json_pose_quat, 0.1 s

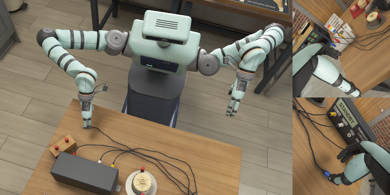R 530 -237 68, 0 0 -100, 99 17 0, 39, tips 12 13 104, 20 65 105, 5 65 105. L 418 308 275, 0 0 -100, -100 0 0, 81, tips 13 10 103, 18 -89 104, 3 -90 105. Base. Camera 1040 31 1110, -56 -4 -83, -21 97 9
{"right": {"position": [0.530, -0.237, 0.068], "rotation": [0.001, -0.644, -0.765, 0.000], "gripper": 0.039, "thumb": [0.012, 0.013, 0.104], "index": [0.020, 0.065, 0.105], "middle": [0.005, 0.065, 0.105]}, "left": {"position": [0.418, 0.308, 0.275], "rotation": [0.001, 0.707, -0.707, 0.000], "gripper": 0.081, "thumb": [0.013, 0.010, 0.103], "index": [0.018, -0.089, 0.104], "middle": [0.003, -0.090, 0.105]}, "base": [0.000, 0.000, 0.000]}

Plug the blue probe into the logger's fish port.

{"right": {"position": [0.531, -0.247, 0.067], "rotation": [0.002, -0.640, -0.768, 0.000], "thumb": [0.013, 0.013, 0.104]}}
